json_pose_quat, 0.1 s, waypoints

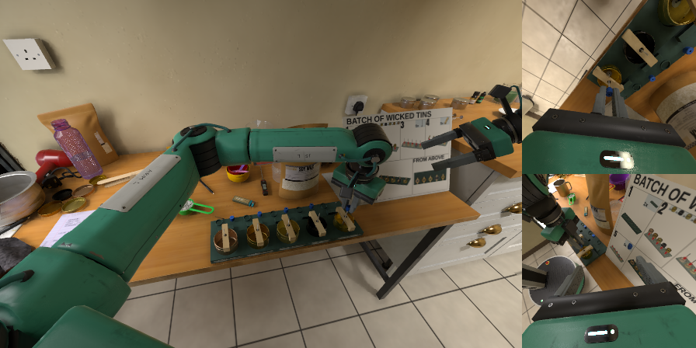R 697 -265 233, 3 77 -64, 100 -4 0, 100. L 581 -91 99, 12 -7 -99, 50 86 0, 12. Base. Head 18 38. Camera 138 25 517, 75 24 -62, 31 -95 0
{"right": {"position": [0.697, -0.265, 0.233], "rotation": [0.295, -0.654, -0.626, -0.306], "gripper": 0.100}, "left": {"position": [0.581, -0.091, 0.099], "rotation": [0.065, 0.261, 0.963, -0.018], "gripper": 0.012}, "base": [0.000, 0.000, 0.000], "head": [0.313, 0.662]}

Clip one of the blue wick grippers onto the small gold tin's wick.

{"right": {"position": [0.697, -0.264, 0.233], "rotation": [0.293, -0.653, -0.629, -0.304]}, "left": {"position": [0.582, -0.093, 0.067], "rotation": [0.065, 0.261, 0.963, -0.017], "gripper": 0.000}, "head": [0.311, 0.663]}
